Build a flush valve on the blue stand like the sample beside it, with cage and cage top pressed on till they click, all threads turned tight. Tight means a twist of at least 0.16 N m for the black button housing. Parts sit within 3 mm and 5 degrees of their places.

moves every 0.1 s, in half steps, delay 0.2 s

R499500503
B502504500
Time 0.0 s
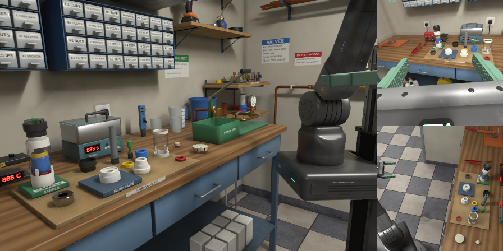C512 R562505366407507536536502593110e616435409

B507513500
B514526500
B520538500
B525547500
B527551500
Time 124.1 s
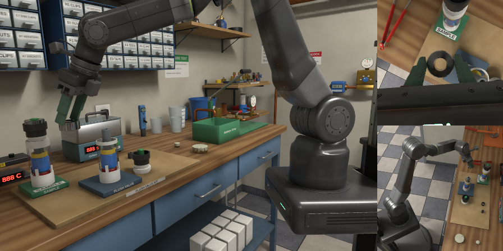C512 R427523410457590508519500598048e539435408

R569508586502524499500
R566528580500526500500
R561544576500526500500
R557562567502524499500
R550576559502524499500
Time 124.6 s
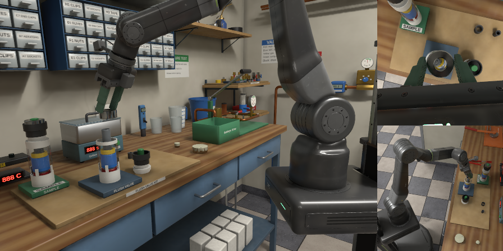C512 R445526433460590518541501591048e549430415

R545582553500524500500
R541578546500522500500
R533564537500516500500
R523546526500510500500
R514522513500506500500
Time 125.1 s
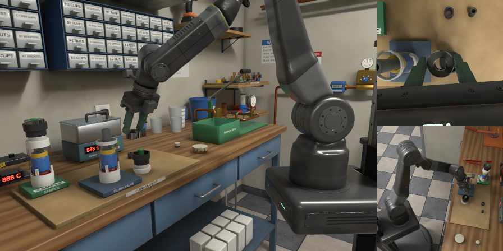C512 R458548448465590526561500580048e543432418

hold
R502498499
hold
hold
hold
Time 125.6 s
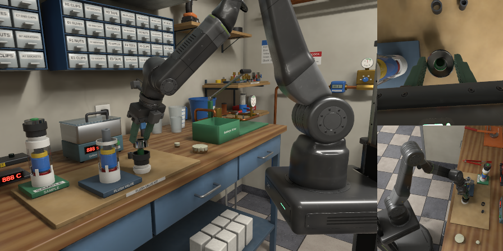C512 R459551450466590527563500578048e541433419

R502504499
R502510499
R502514499
R503514501
R503514501
R502514499
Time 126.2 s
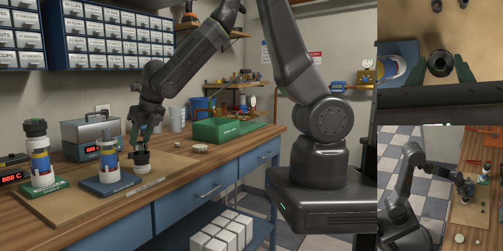C512 R459554450466590527563500578048e539434419

R502514499
R503514501
R503516501
R502514499500500500526
R502508499
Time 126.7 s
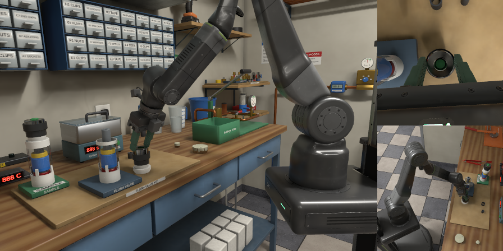C512 R459559450466590527563500578048e536436420

hold
hold
hold
hold
hold
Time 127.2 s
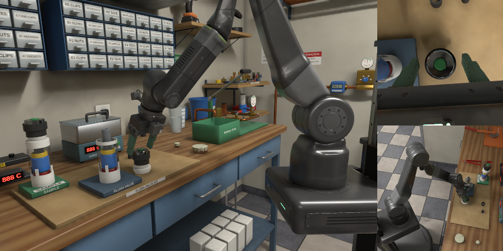C512 R459560450466590527563500578074e535436420

hold
R504516500501500502500
R504538500
R505552497501500502500
R504554495
R507546496501500502500
R505532497
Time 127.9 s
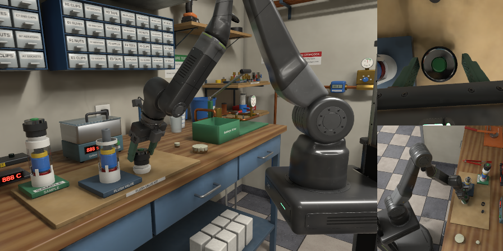C512 R459568450465590528563500578074e528441422

R504516498
R502504499
hold
R502498499500500500473
hold
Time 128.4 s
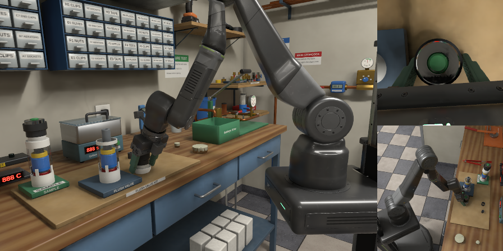C512 R460574449465589528563500578074e525443424

hold
hold
R503498501
hold
hold
hold
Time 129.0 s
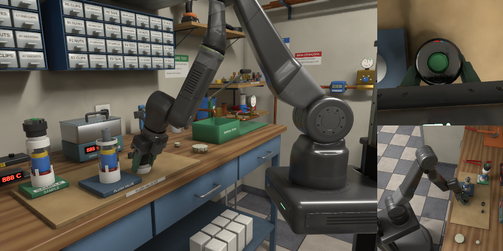C512 R460575449465589528563500578056e525444424

R502470499501500502500
R500440500
R500416496500496500500
R494402489502494499500
R489396479502490499500
R483396473500486500500
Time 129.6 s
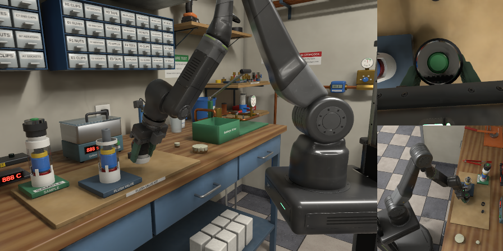C512 R459558449464589528561500579056e537435419

R476398468500480500500
R470402462500476500500
R467408456500476500500
R466416454500476500500
R462444450500474500500
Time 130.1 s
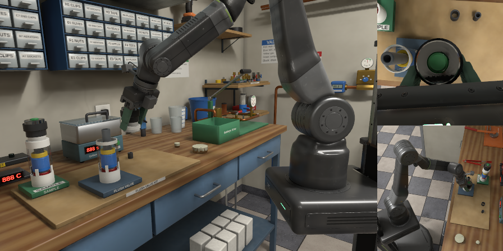C512 R452531439459589521545500589056e552429416

R459476445500476500500
R462502450500480500500
R470514462500486500500
R484510479498492501500
hold
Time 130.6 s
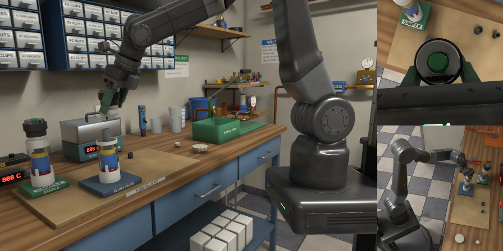C512 R442525427457589513527499596056e548430413

hold
hold
hold
R502518499
R502536499
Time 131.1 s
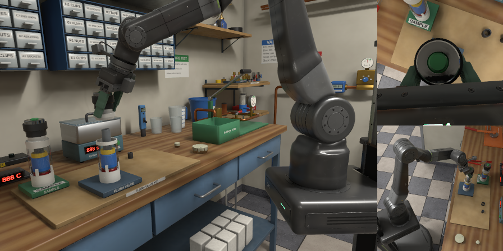C512 R441526425456589511525500597056e548430413

R502536499
R503528501
R503522501
R503522501
R503522501
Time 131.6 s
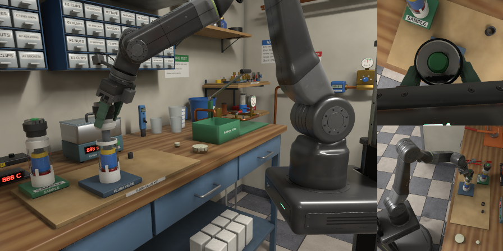C512 R441534425456589511525500597056e544432412

R503522501
R503518501
R503514501
R503512501
R502512499
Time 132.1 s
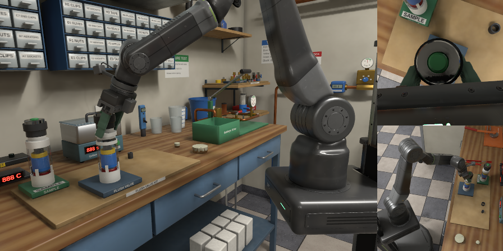C512 R441540425456589511525500597056e541434412

R502514499
R502520499
R503522501
R503530501
R503530501
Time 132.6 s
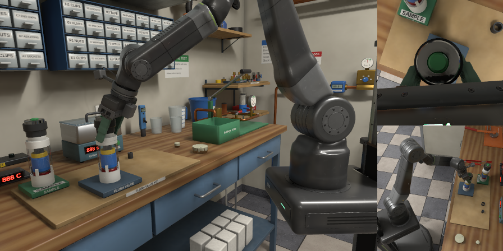C512 R441543425455589511525500597056e539434412

hold
hold
R503516501
R503506501501500493516
R503502501
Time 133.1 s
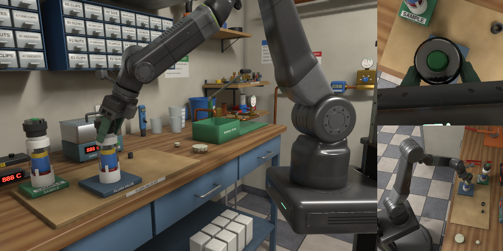C512 R441543425454588511525501597056e539434412

R503502501501500497500
hold
R504494500
R512478498
R522460495
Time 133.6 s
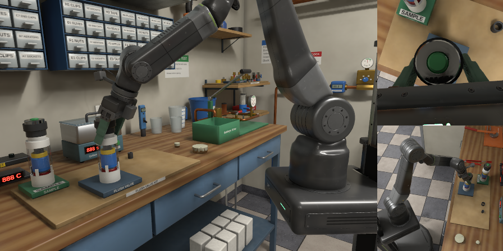C512 R441543425456589512526500597072e539434412

R533440494
R538426491
R540420490
R542420489
R540422490
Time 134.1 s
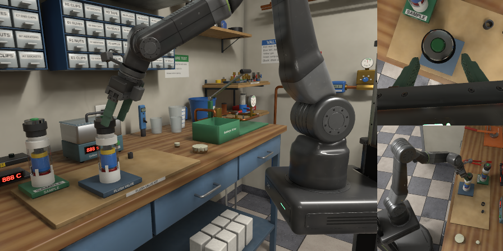C512 R450525422456589512525500597072e554428413

R538426491
R530442493
R520458496
R511478499
hold
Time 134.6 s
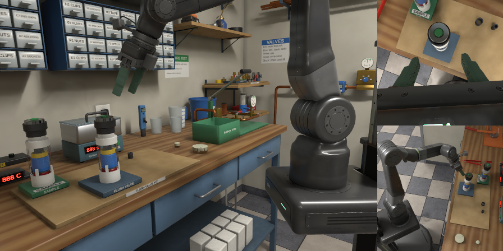C512 R458509420456589512526500597072e570424414

hold
hold
R500500500
hold
R499500498
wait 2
R501500502
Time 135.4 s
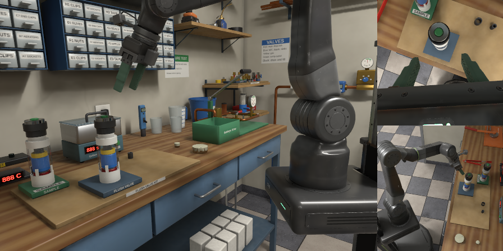C512 R458509420456589512526500597072e570424414

hold
hold
hold
hold
hold
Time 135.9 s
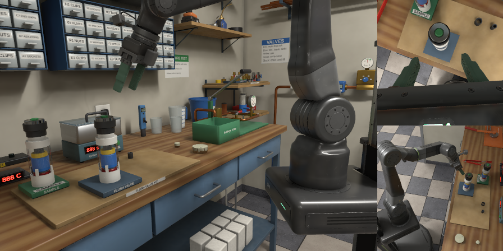C512 R458509420456589512526500597072e570424414

hold
hold
hold
hold
hold
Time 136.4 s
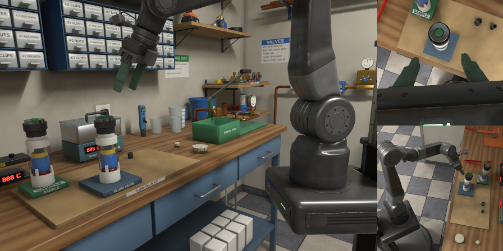C512 R458509420456589512526500597072e570424414

done
